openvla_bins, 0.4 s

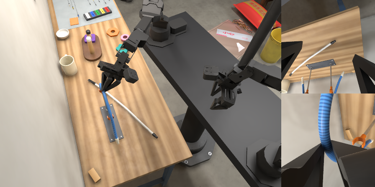R -144 -16 864, -52 81 27, 67 19 72, 11. L 276 27 828, -33 52 79, -24 76 -61, 66. Camera 995, -1 -56 -83

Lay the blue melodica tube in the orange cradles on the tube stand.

127 142 145 129 128 128 28 128 128 128 128 128 128 255
